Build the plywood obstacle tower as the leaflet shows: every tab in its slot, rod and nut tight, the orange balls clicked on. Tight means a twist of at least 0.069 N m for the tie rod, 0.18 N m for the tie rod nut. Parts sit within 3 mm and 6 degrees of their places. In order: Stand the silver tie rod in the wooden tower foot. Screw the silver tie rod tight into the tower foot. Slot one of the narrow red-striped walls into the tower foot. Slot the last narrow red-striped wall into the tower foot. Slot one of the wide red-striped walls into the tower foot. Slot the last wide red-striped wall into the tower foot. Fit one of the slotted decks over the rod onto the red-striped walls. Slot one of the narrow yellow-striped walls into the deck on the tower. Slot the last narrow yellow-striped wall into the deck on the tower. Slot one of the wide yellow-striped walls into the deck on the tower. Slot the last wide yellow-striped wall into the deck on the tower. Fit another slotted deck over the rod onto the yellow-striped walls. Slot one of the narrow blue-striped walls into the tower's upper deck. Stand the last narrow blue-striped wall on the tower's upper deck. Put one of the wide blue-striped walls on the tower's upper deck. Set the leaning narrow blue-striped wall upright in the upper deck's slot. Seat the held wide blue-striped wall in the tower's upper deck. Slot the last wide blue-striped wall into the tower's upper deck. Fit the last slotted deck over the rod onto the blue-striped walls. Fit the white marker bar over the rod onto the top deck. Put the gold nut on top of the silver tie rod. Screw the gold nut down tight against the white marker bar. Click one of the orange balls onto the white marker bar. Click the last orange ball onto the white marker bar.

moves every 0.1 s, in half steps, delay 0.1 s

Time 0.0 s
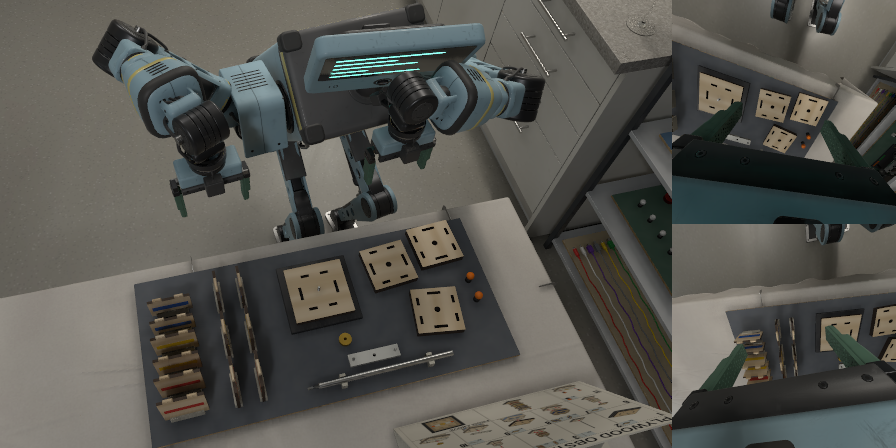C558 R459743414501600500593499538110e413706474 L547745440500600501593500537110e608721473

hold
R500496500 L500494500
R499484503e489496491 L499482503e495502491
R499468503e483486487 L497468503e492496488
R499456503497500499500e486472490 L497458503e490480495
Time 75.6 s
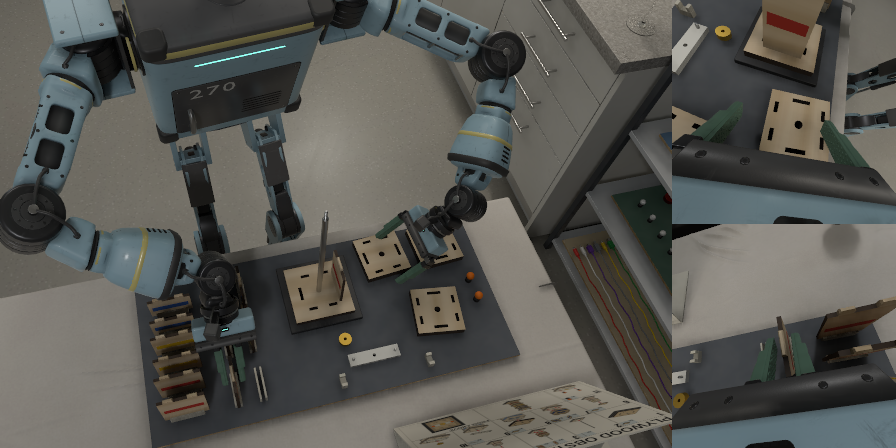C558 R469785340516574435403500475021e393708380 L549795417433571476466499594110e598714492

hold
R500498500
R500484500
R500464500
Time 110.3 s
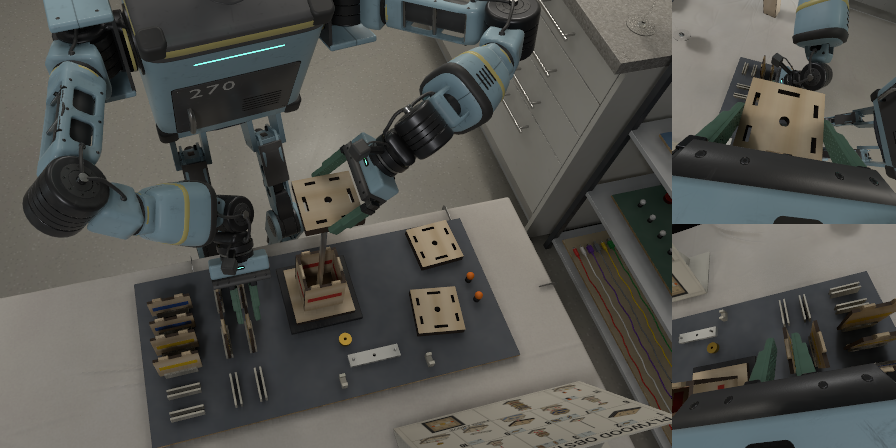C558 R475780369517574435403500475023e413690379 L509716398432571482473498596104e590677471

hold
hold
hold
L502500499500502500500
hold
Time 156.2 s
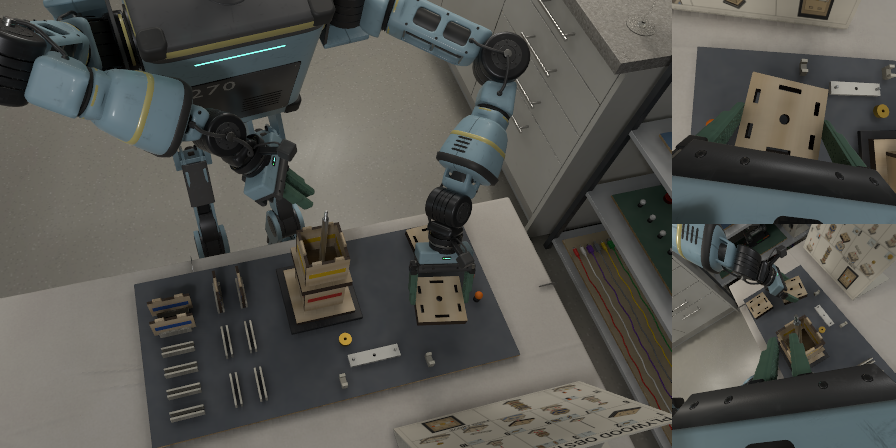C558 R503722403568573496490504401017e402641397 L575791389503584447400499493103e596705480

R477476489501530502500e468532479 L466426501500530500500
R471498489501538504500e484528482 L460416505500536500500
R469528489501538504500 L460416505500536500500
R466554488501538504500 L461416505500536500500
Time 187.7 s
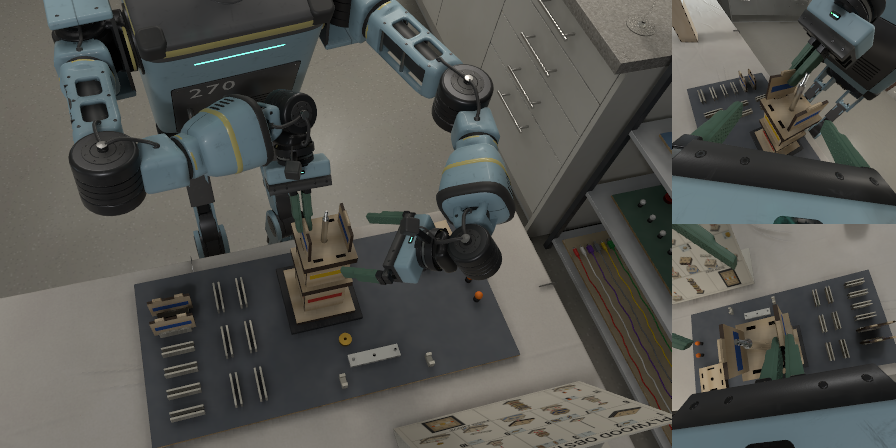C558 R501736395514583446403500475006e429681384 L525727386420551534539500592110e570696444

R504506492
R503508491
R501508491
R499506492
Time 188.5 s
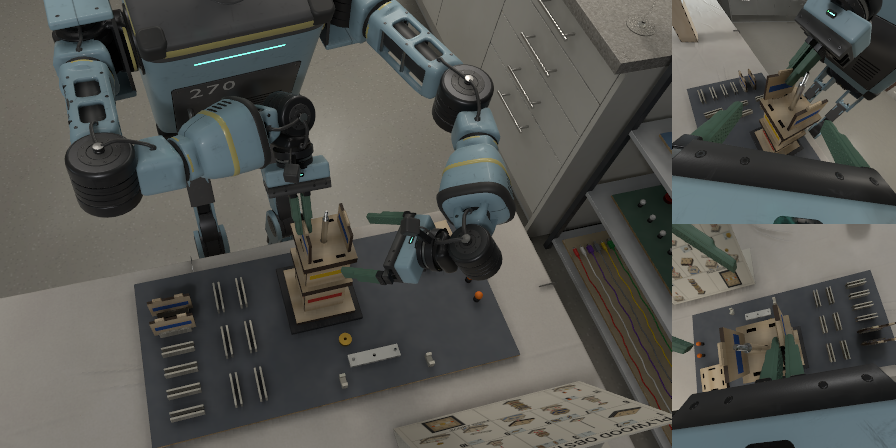C558 R500736394515583447403501475006e428681383 L525727386420550534539500592110e570696444

R493508498
hold
R493506498
R494508500
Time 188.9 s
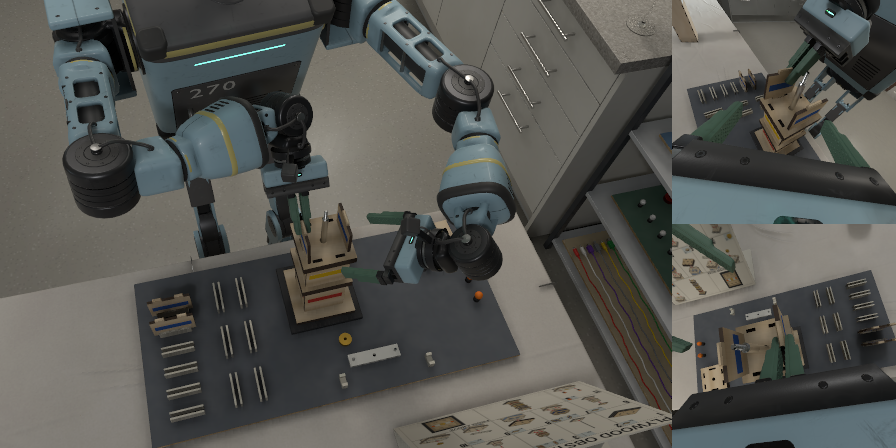C558 R500736394515583447403502475006e427682383 L525727386420550534539500592110e570696444

R494508502
hold
R494506502
R496508501501500504500
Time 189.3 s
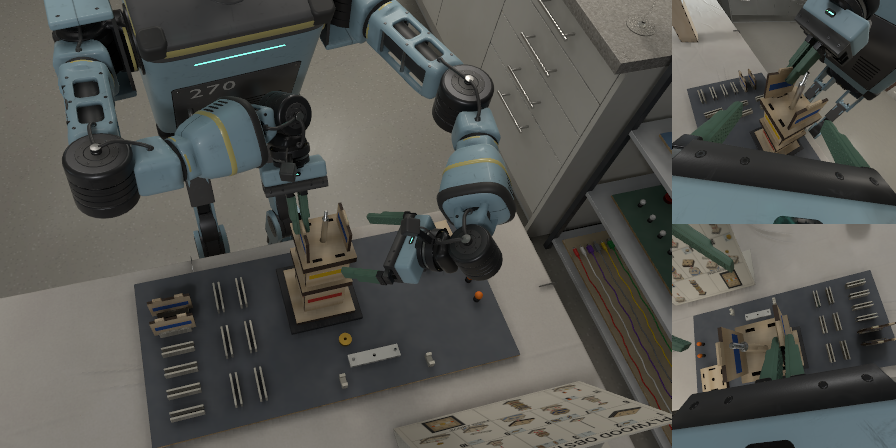C558 R499736394515583446403502475006e427682383 L525727386420550534539500592110e570696444

R498508501
hold
R498506501501498504500
hold
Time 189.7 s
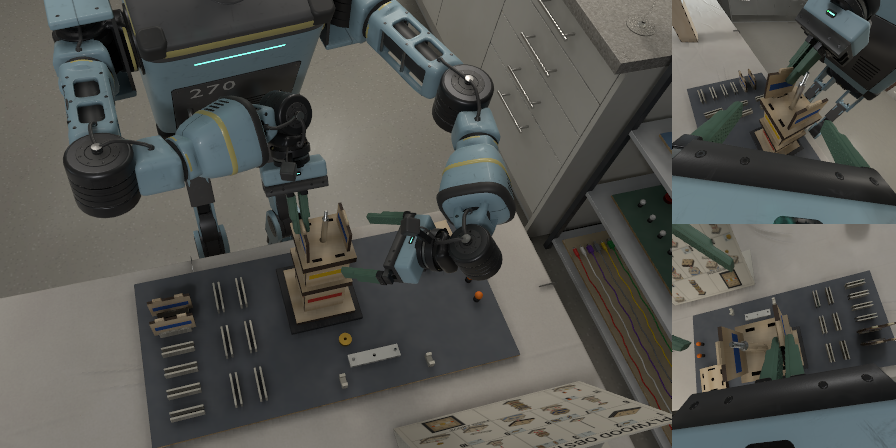C558 R499736394515583446403501475006e427681383 L525727386420550534539500592110e570696444

R498508501
R497508503503500501500
R496508506
R497506505
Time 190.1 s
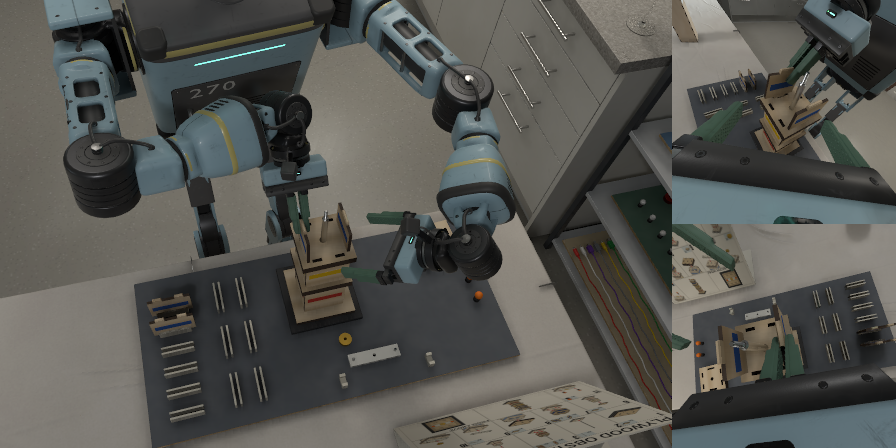C558 R499736394515583446403501474006e427681383 L525727386420550534539500592110e570696444

R499506504
hold
R501508504
hold
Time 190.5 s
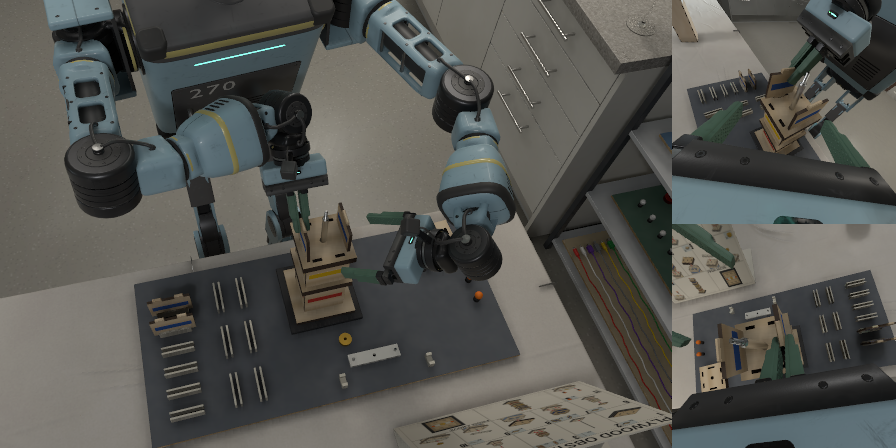C558 R499736395515583446403501474006e428682383 L525727386420550534539500592110e570696444

R503506503
R504506501
R506506498
R506506498
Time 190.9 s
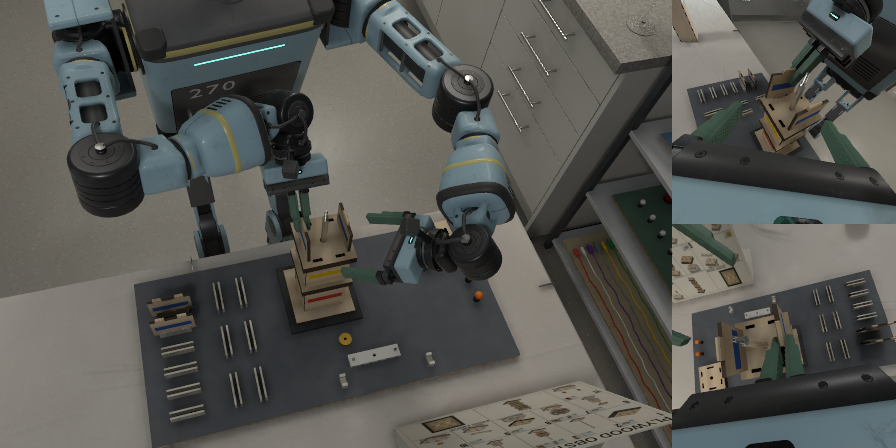C558 R500736395514583446403500474006e429682384 L525727386420550534539500592110e570696444

R508508497
hold
R505506496
R506506494
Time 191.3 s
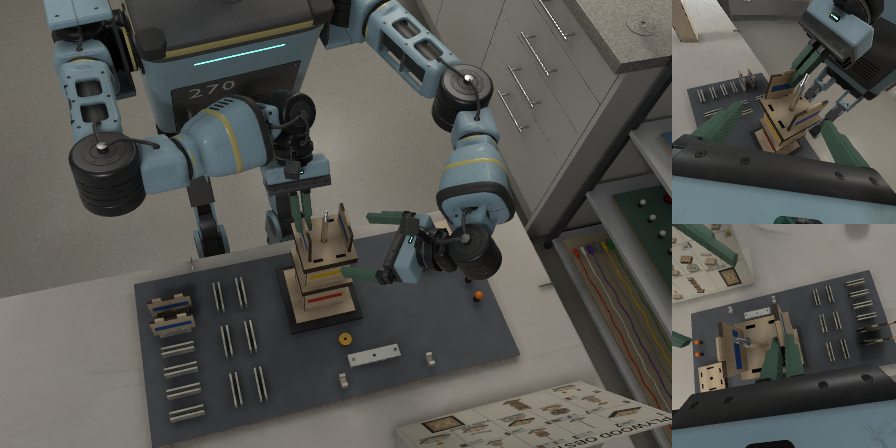C558 R500736395514583446403500474006e429682384 L525727386420551534539500592110e570696444

R508506493
R508508491
R505508490
R507506489
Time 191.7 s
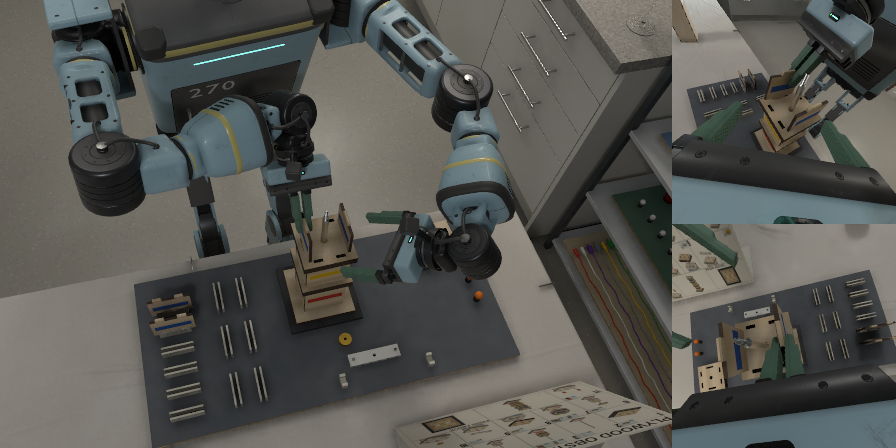C558 R501736395514584447403499474006e429682384 L525727386420551534539500592110e570696444

R506506487
R504508488
hold
R500508494
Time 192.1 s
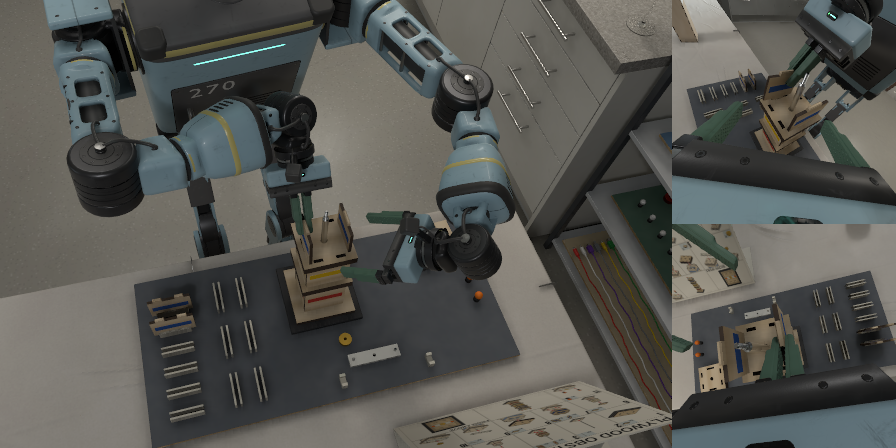C558 R501736394514583447403500474006e429682383 L525727386420550534539500592110e570696444

R499506496
R499506496
R497506497
R495506497
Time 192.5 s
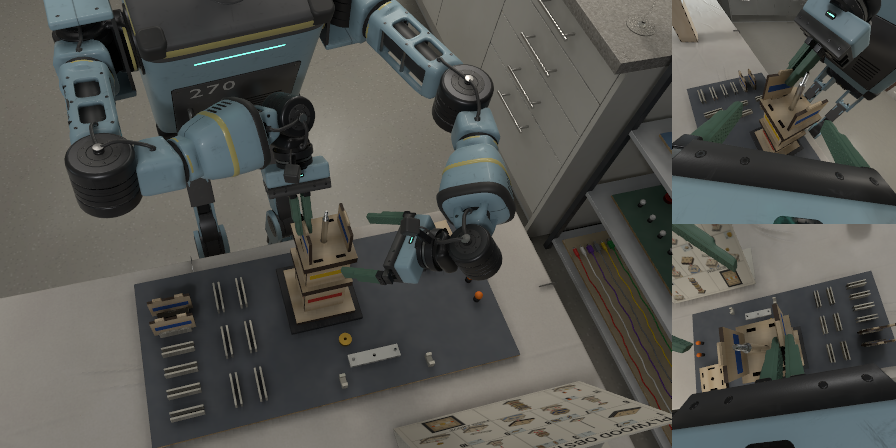C558 R501736394515583447403501474006e428682383 L525727386420550534539500592110e570696444

R494506500
R494508502
R495508504
R497506503
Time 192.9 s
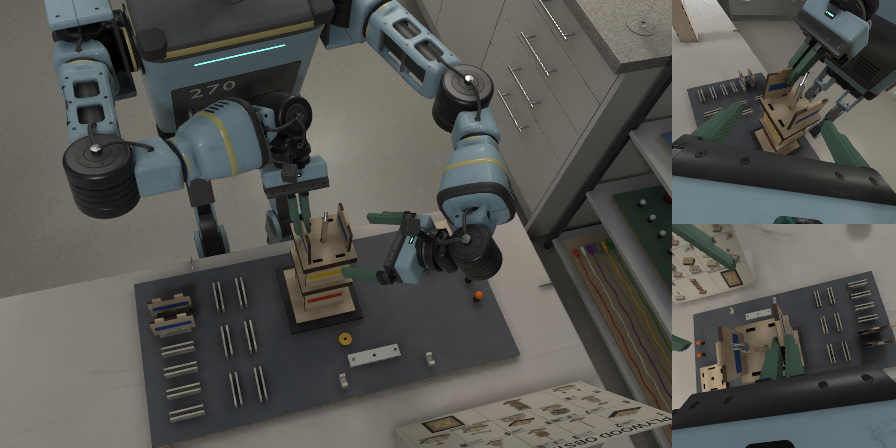C558 R500736394516583446404501474006e427682383 L525727386420550534539500592110e570696444

R500506500
hold
R499508498501498502500
hold
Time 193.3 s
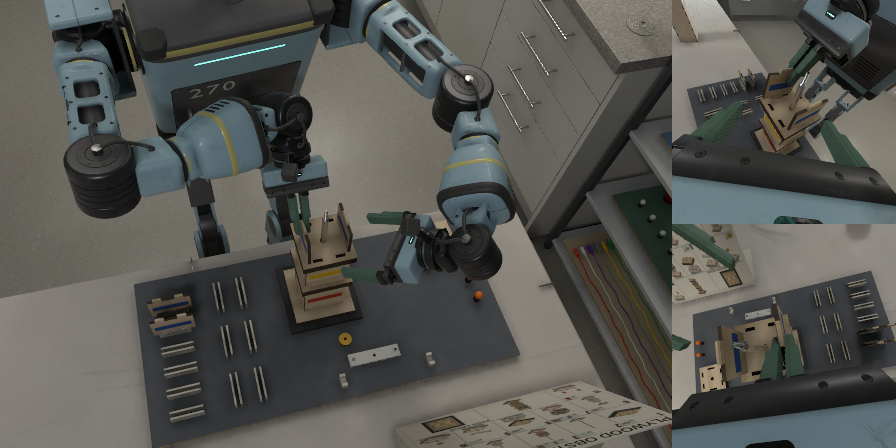C558 R500736394515583446403501474006e427682383 L525727386420550534539500592110e570696444

hold
R500508500
hold
hold
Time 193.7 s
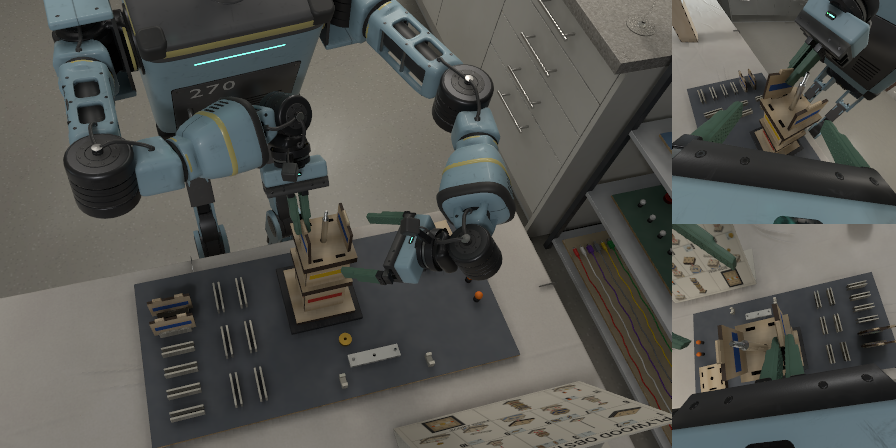C558 R500736394516583446404501473006e427682383 L525727386420550534539500592110e570696444

hold
R498506501
R499506503
R501508504
R503508501503502501500
R500506500503504501500
R499506503
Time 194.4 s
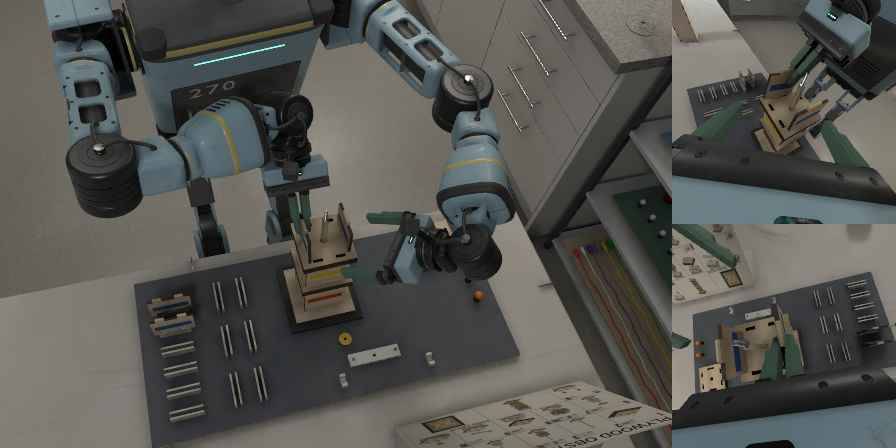C558 R500736395515583446403501474006e428682383 L525727386420550534539500592110e570696444

R501508502503498501500
R502508499503492501500
hold
R501506497503502501500
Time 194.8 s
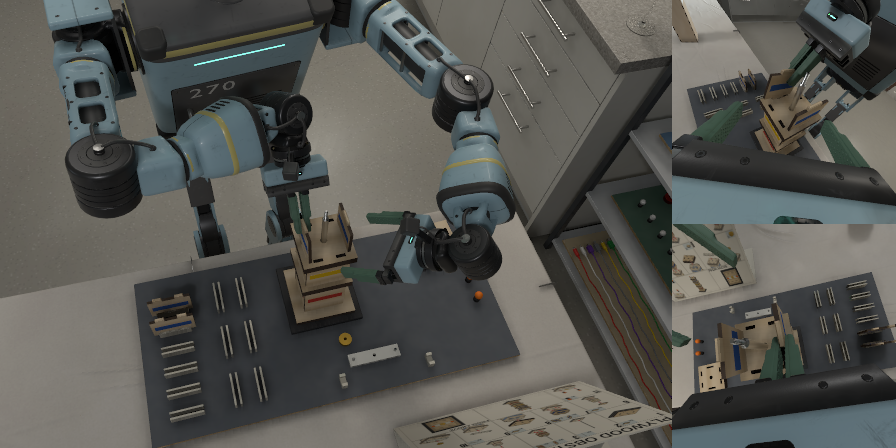C558 R500736395516583446404500472006e428682383 L525727386420550534539500592110e570696444

R501506497503508501500
hold
R501508497502498499500
R501508497502492499500
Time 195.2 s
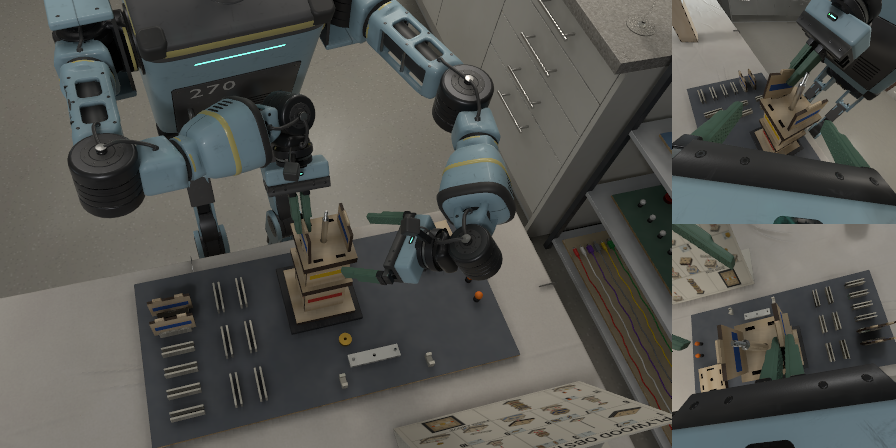C558 R500736395514583446403500475006e429682383 L525727386420550534539500592110e570696444

R499506498
R499506496503500501500
R501508497501506502500
R499508498501508502500
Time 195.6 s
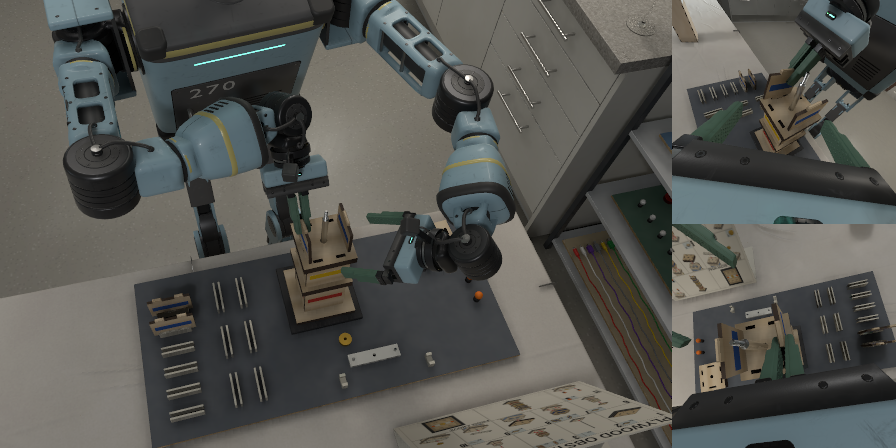C558 R500736394516583447404501473006e427682383 L525727386420550534539500592110e570696444

R500506500501502502500
R499506498503494501500
R499506498502492499500
R500508500502498499500
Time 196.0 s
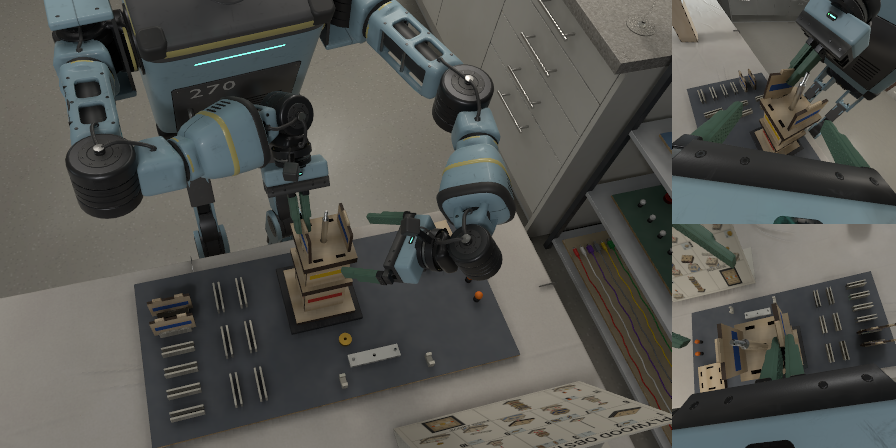C558 R500736395516583447404500472006e428682383 L525727386420550534539500592110e570696444

R502508499501504502500
R503506501503508501500
R504506499503504501500
R503508497503496501500
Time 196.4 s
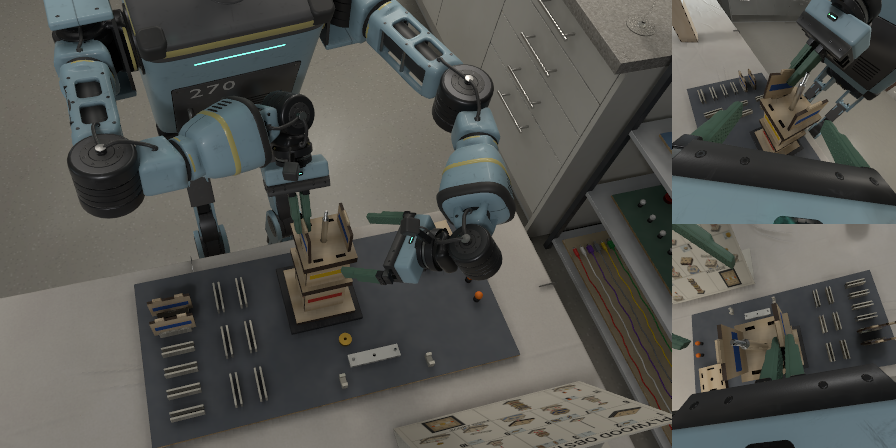C558 R500736395514583446403500475006e429682383 L525727386420550534539500592110e570696444

R501508497502492499500
R501506497
R503506497502502499500
R503506495503506501500
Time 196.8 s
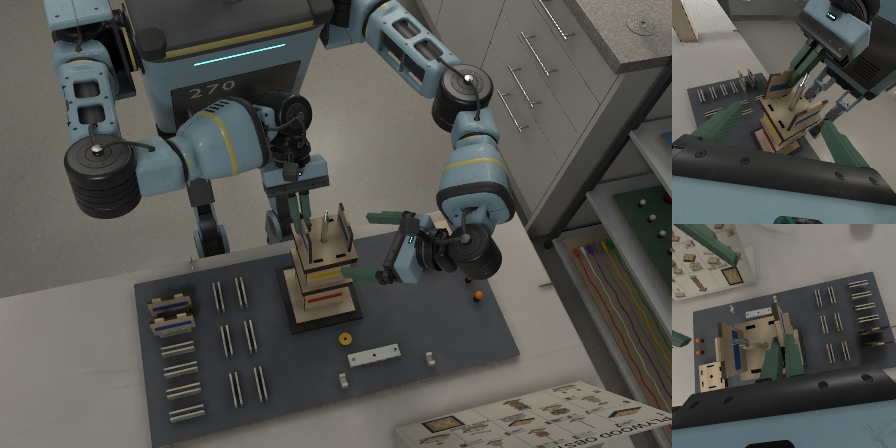C558 R500736395516583447404501472006e428682383 L525727386420550534539500592110e570696444

R500508494
R501508496500498500500
R499506496500494500500
R497506497
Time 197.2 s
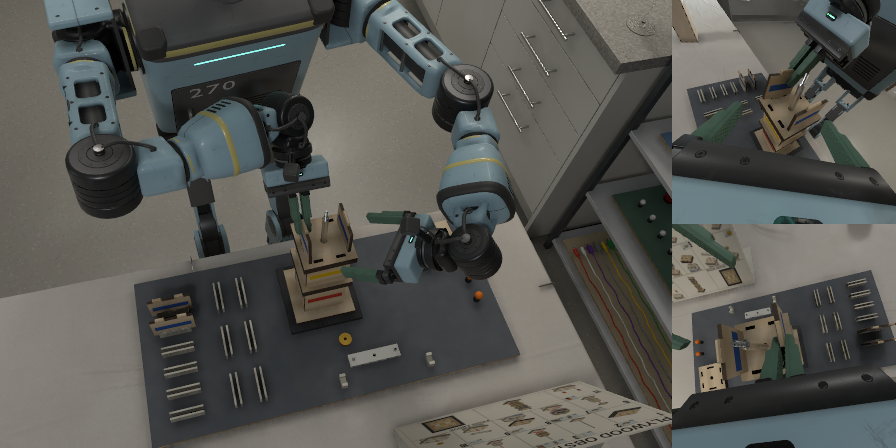C558 R500736395515583447404500473006e428682383 L525727386420550534539500592110e570696444

R498506494500502500500
R499506496500506500500
R498508501501506502500
R498506501501502502500
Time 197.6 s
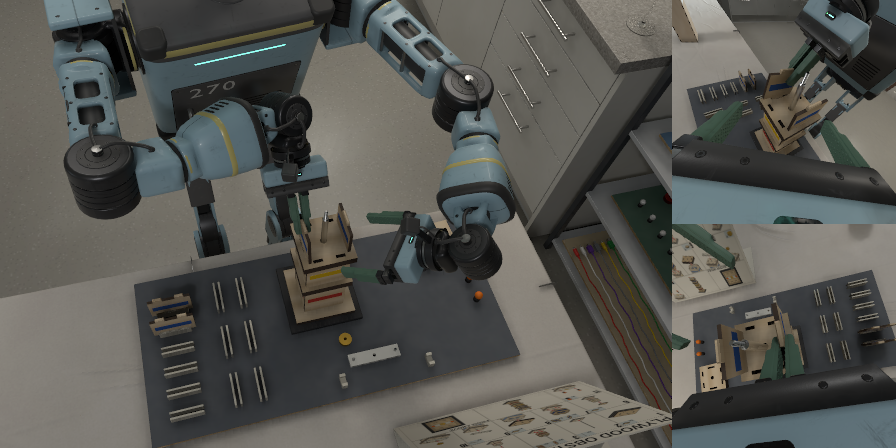C558 R500736394515583447403501474006e427682383 L525727386420550534539500592110e570696444

R500506500501494502500
R501508497
hold
R501506497503498501500
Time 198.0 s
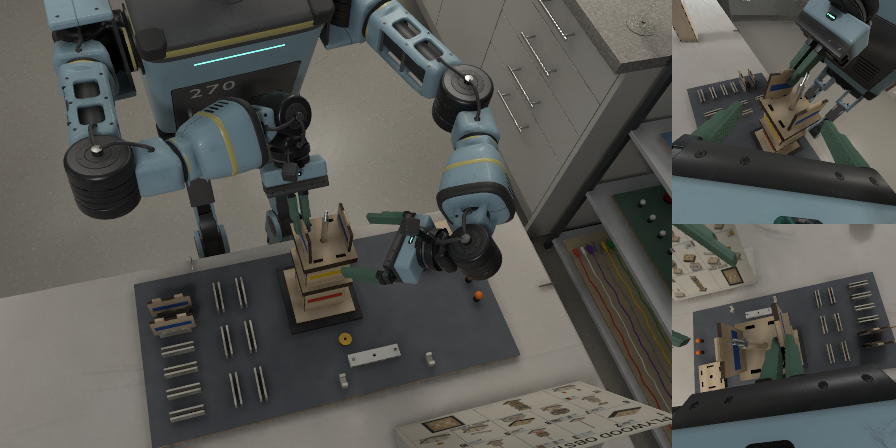C558 R500736395516583446404501472006e427682383 L525727386420550534539500592110e570696444

hold
R500508500
hold
R503506501501504502500
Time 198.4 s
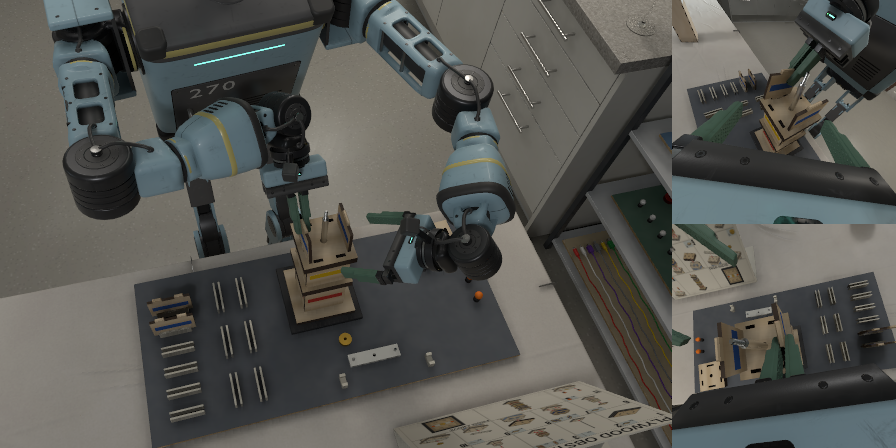C558 R500736395517583447404501471006e427682383 L525727386420550534539500592110e570696444

R502506499503506501500
R499506498
R499508498502502499500
hold
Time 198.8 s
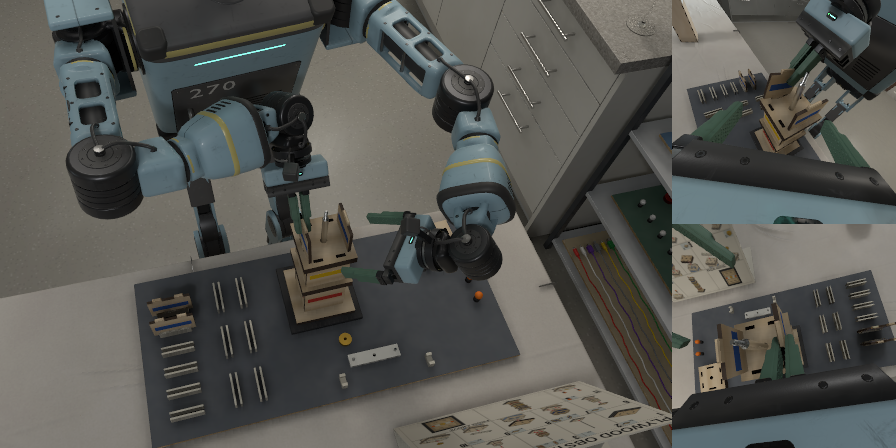C558 R500736395515583447404501474006e428682383 L525727386420550534539500592110e570696444

hold
R499506498
hold
hold
R500500500500500500500
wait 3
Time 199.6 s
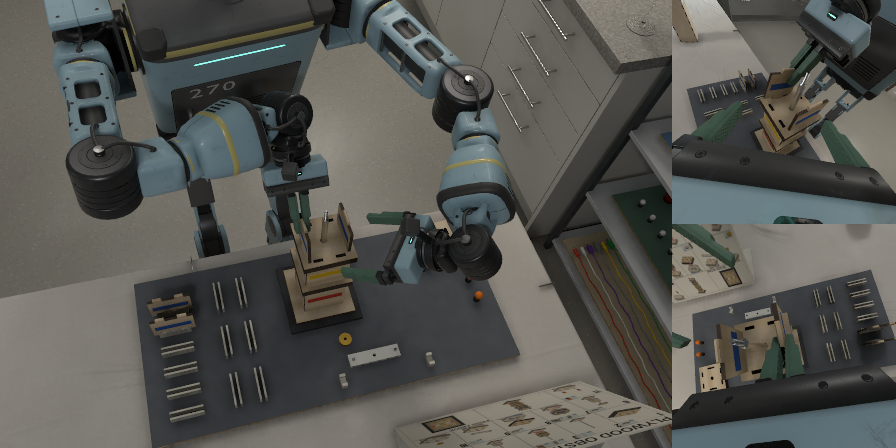C558 R500736395515583446403501474006e428682383 L525727386420550534539500592110e570696444

R502500499500500500510 L510512509497504499500
L522526520494510496500
R500502500 L539546535490518491500
L551560546487524487500
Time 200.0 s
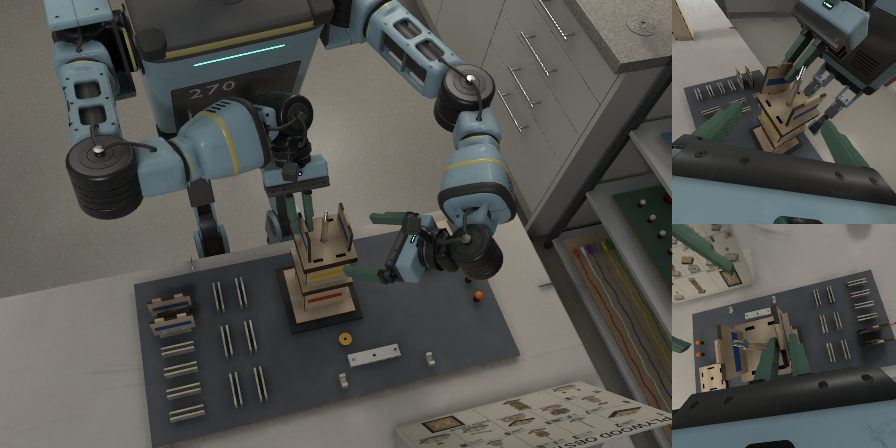C558 R500736395515583446403501474016e428682383 L527730388422552535542502591110e572697445

L560570554487526485500
R500498500 L563574557485528486500
R500486500501500502500 L565576556485530486500
R500468500 L565574556484530484500e531506536
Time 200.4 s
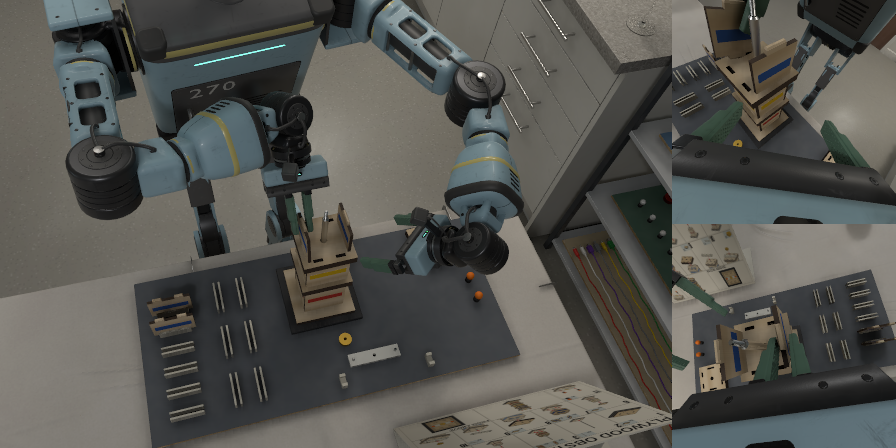C558 R500736395515583446403501474016e428682383 L539745399435563543559506581110e578700452

R499442498 L565574556484530484500e532504538
R499418498 L567574555484530484500e530508540
R502404493499500498500e484424516 L567574554484528484500e529510543
R508404485497500492500e478422516 L565572554484528484500
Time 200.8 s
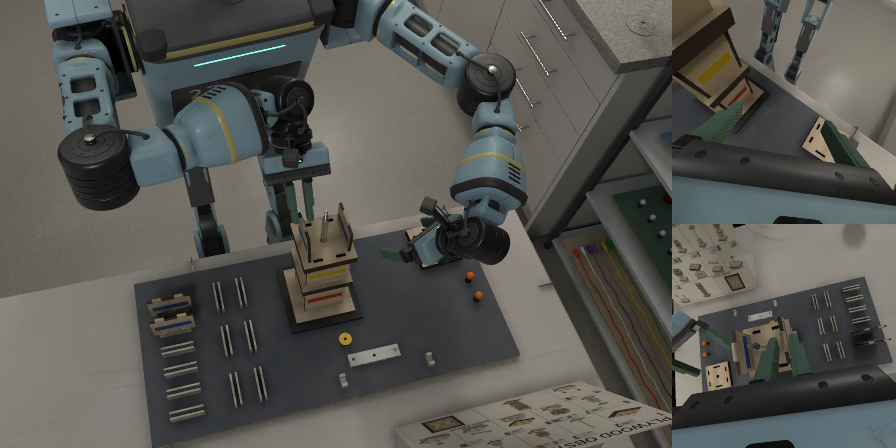C558 R500724394515583447403500474016e427676384 L553761411453575546576507565110e585702460

R520430464494498481500 L565574554485530486500
R530462444490496472506 L564574552485528486500
R535482433489494466500 L563570549487528485500
R535488433488494464500 L558564546487526485500
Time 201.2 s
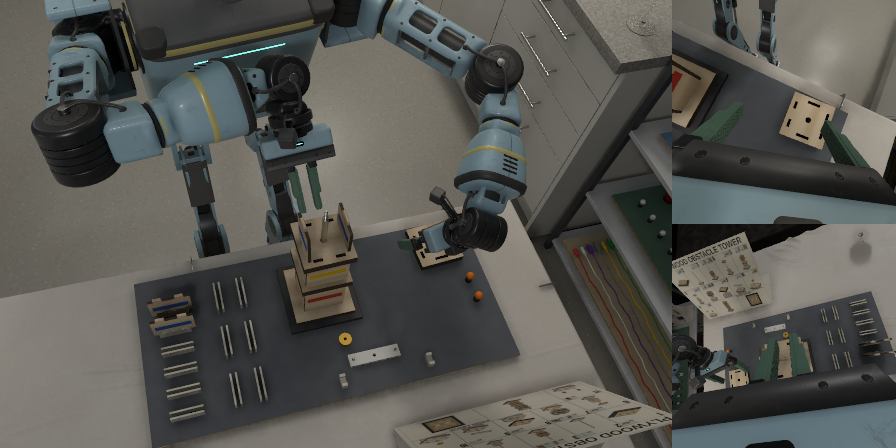C558 R504709387526578443405512472021e421667385 L568777423472585545589505546110e591705470

R531490435488492464500 L544560536488520489500
R527490436487490467500 L529552522492512494500
R523488437483488470500 L514544510497506497500
R518488439482486470500 L505536503
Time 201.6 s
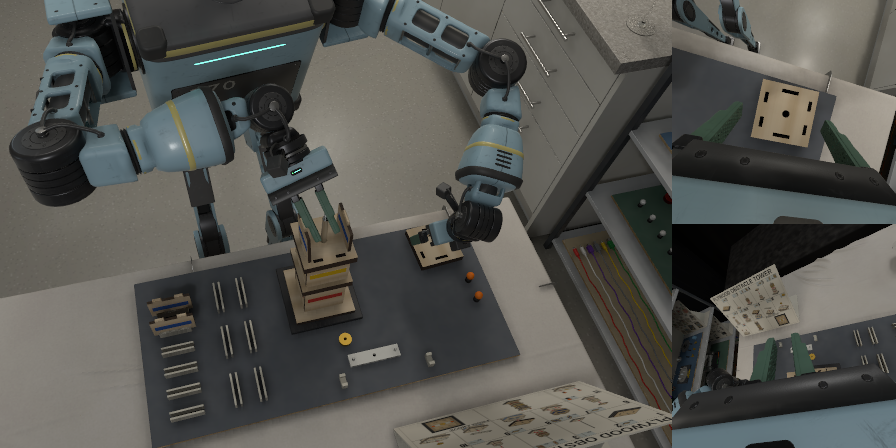C558 R510706372548563438412533465022e412674381 L577790431485590540595502532110e594708477

R511486444480484471500 L500522500
R506488449478482473500
R500490456476478479500
R495496461475476483500
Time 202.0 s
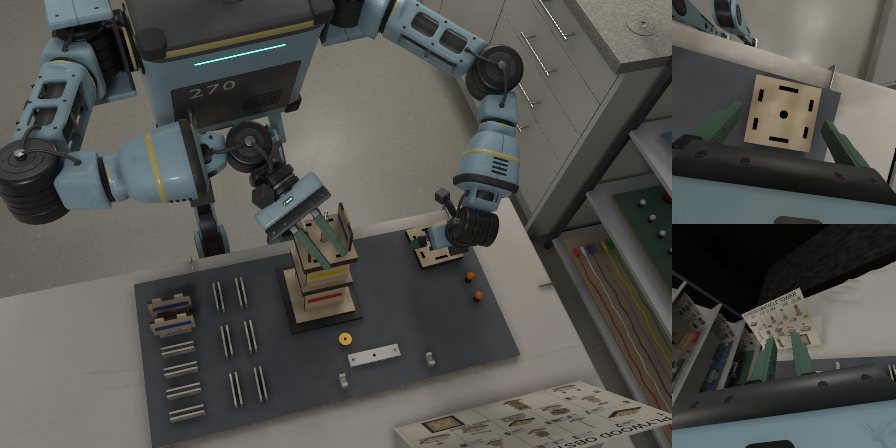C558 R513703359566541437425543450022e403682379 L578796431486590540595501531110e593710476

R490504470477476487500
R484510478476474491500
R478516486475472496500
R474526492477472499500
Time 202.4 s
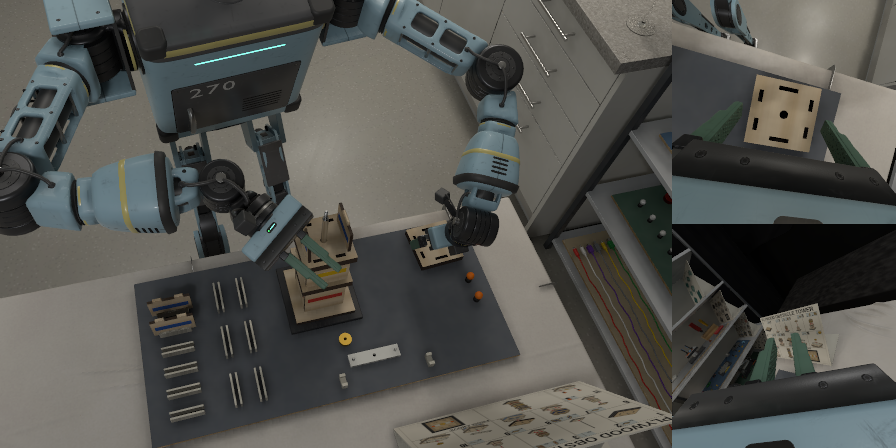C558 R511704353580523445440539430022e391690379 L578796431486590540595501531110e593710476

R470538498478470503500
R465546503479470507500
R459554510481470513500
R456562515482470516500
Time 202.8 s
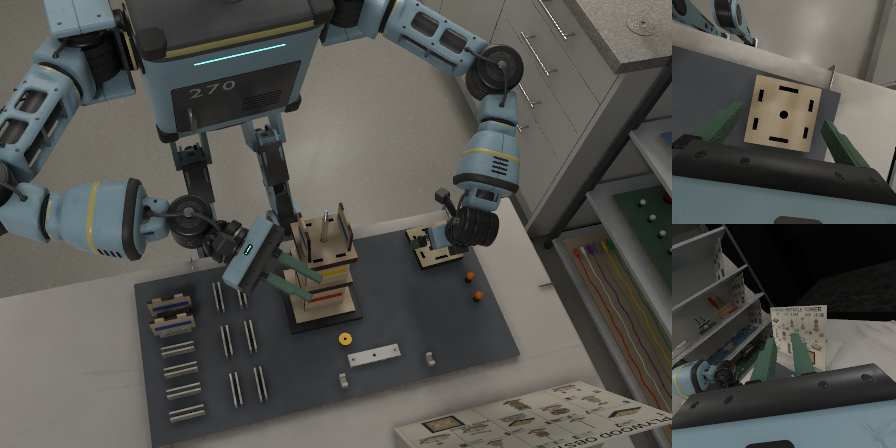C558 R504711352590517460457524413022e379695381 L578796431486590540595501531110e593710476

R453566518485472518500
R447574518486472520500
R441578520487474523500
R437582521490474527500
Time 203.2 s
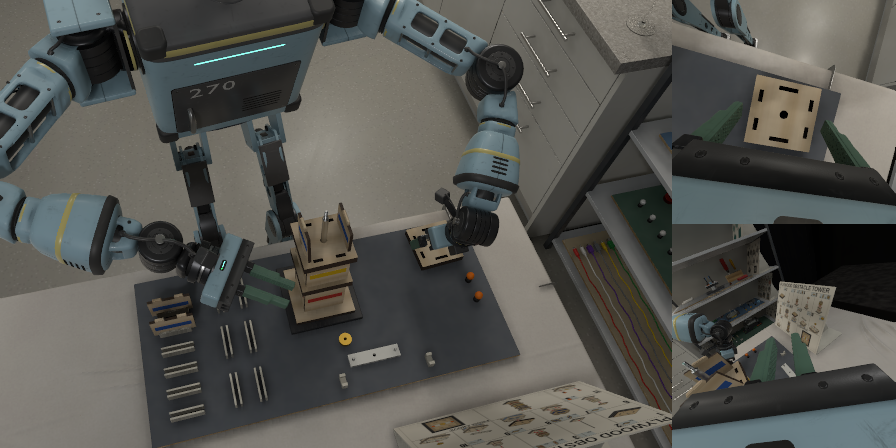C558 R494726356594525477475508404022e370693384 L578795431486590540595501531110e593710476

R434584524492474528500
R430586524492476528500
R425584523493478530500
R421584522496480531500
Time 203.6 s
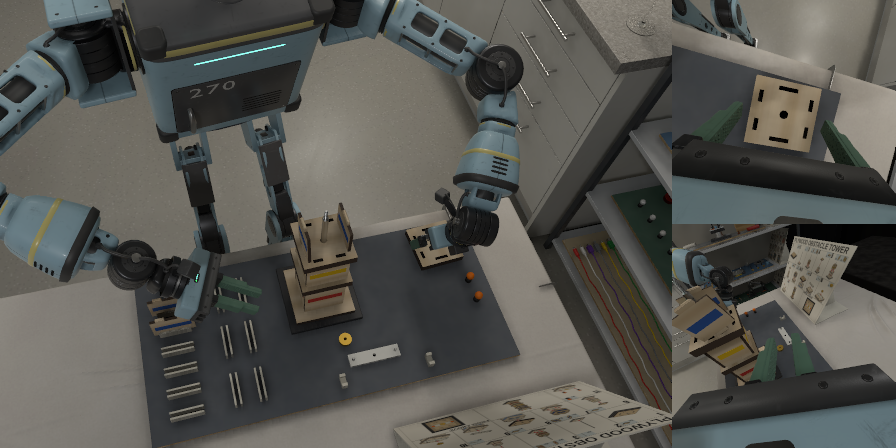C558 R479744361591542493493498400022e365686387 L578796431486590540595501531110e593710476

R419580523498480530500
R415578524498482532500
R415572522498484532500e496482506
R417568524499484530500e482504508 Le501494497
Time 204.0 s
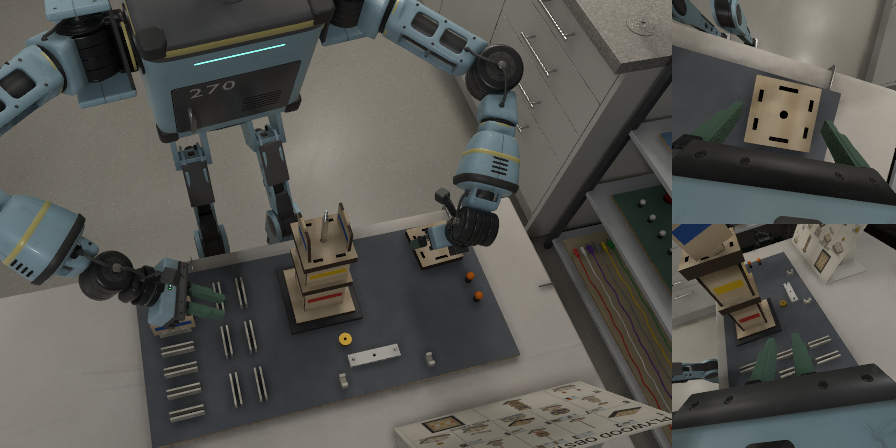C558 R462761367579561504509496400022e363680389 L578796431486590540595501531110e593710476

R417570524499484530500e476520510
R418564519499484530500e478518510
R428564518500488525500e482522508 L499504503
R449546513500490519500e485518507
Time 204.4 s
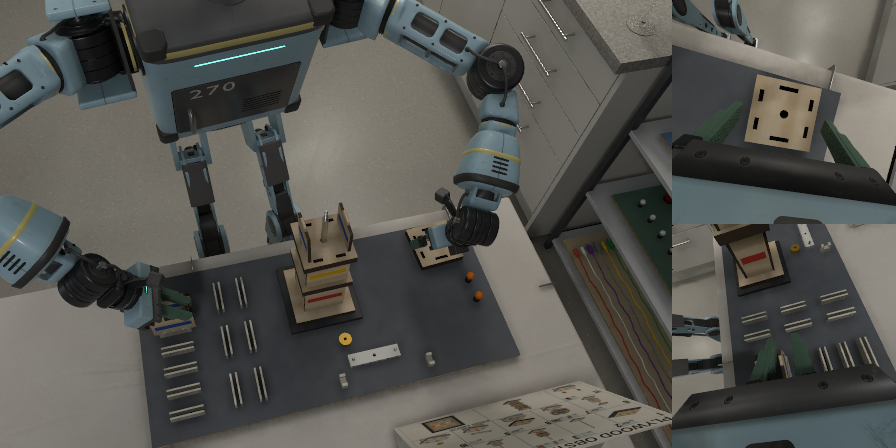C558 R443776373563577513521500402022e358683391 L578796431486590540595501531110e593710476

R473538507499494511500e492520503
R489536504e497528499
R498520501e499518498
Re498504501
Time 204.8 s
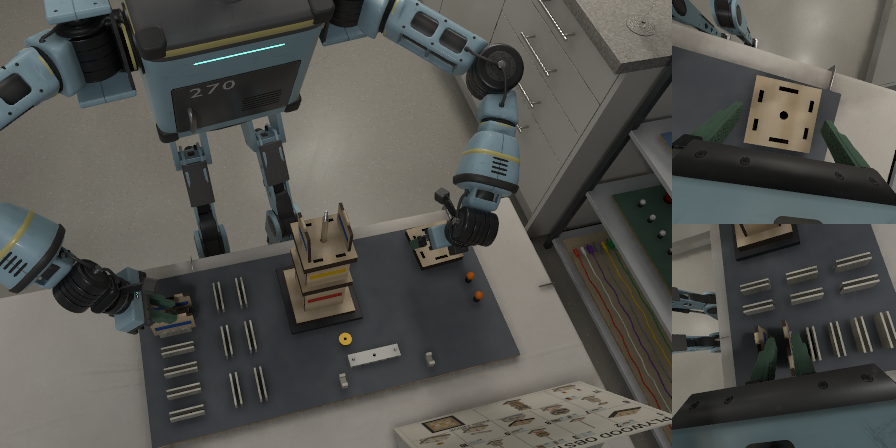C558 R436785375555582516526502403022e356688392 L578796432486590540595501531110e593709476

hold
hold
hold
hold
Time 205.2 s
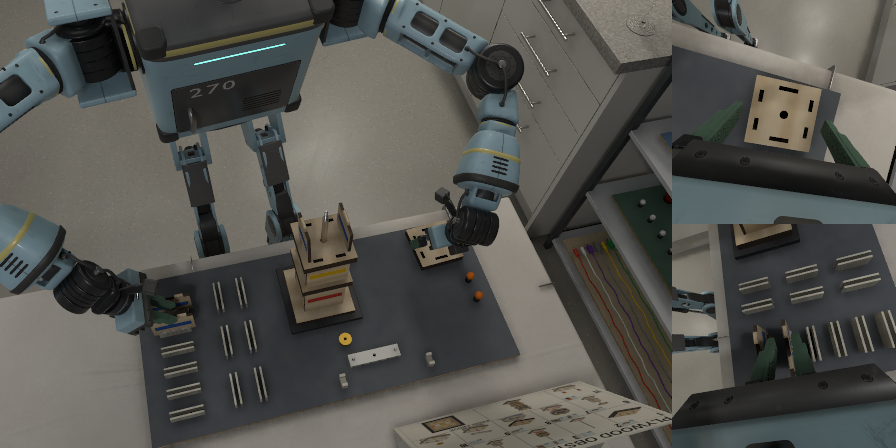C558 R436786375555582516526501403022e356689392 L578795431486590540595501531110e593709476

R502512499e501510497
R501526497498500501500e501526497
R501536497e498538501
R501534496499502498500e497538503
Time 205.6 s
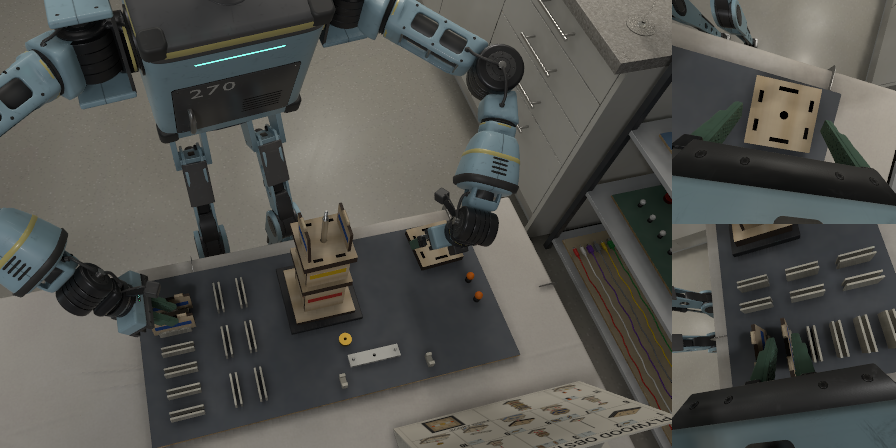C558 R436789375554582516526501403022e356691392 L578796432486590540595501531110e593710476

R500532500e502530499
R500522500e500522500
R502508499e500510500
Re500502500
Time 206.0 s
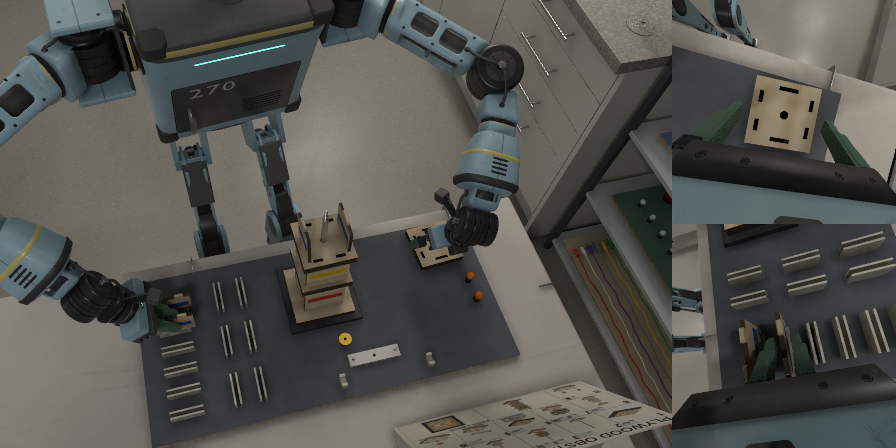C558 R436795374555582515525501403022e356698392 L578796431486590540595501531110e593709476

hold
R500502500500500500478
hold
R500500500
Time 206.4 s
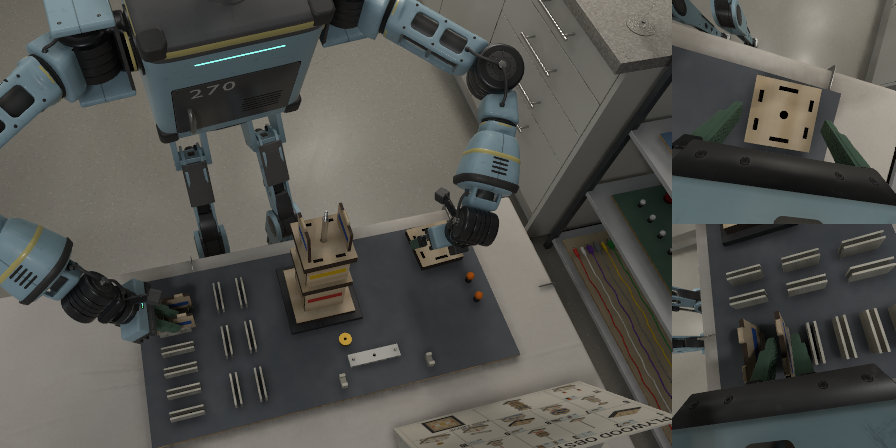C558 R436796374555582515525501403013e356698392 L578795431486590540595501531110e593709476

hold
R500496500
R500484500e490498508
R500466500e481494513
